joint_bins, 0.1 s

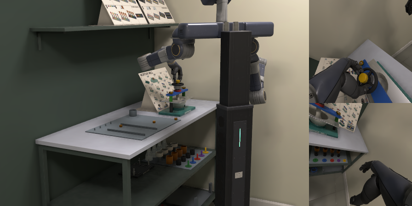R joints 107 14 -61 116 36 -92 -32, 354 -398 152, 0 0 -100, 100 0 0, 84, tips 15 -3 124, 23 96 125, 7 96 125, -10 40 66, -22 39 60. L joints 19 74 -74 67 74 -61 -10, 603 1 224, 0 1 -100, -60 80 0, 38, tips 15 -19 124, 24 -72 125, 6 -73 125, -10 -41 61, -21 -40 57. Torso joints 707. Base. Camera -1967 1197 644, 91 -36 -20, -37 -93 -1

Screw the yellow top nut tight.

128 128 128 128 128 128 128 223 128 128 128 128 128 128 128 128 128 128 128 128 128 128 128 126 129 123 137 101 122 178 100 128 128 128 128 128 128 128 128 128 128 128 128 128 128 128 128 128 128 128
